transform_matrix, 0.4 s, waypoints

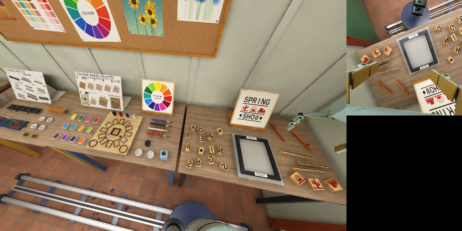R 678 -94 293, -1 -1 -100, 0 100 -1, 176. Base. Head 40 52. Camera 38 258 817, 48 39 -79, 64 -77 0
matrix: -1.000 -0.001 -0.007 0.678 -0.001 1.000 -0.011 -0.094 0.007 -0.011 -1.000 0.293; gripper: 0.176
base: 0.000 0.000 0.000
head: 0.691 0.903

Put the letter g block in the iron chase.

matrix: -1.000 0.000 0.000 0.678 0.000 1.000 0.000 -0.095 0.000 0.000 -1.000 0.293
base: 0.060 -0.106 0.235
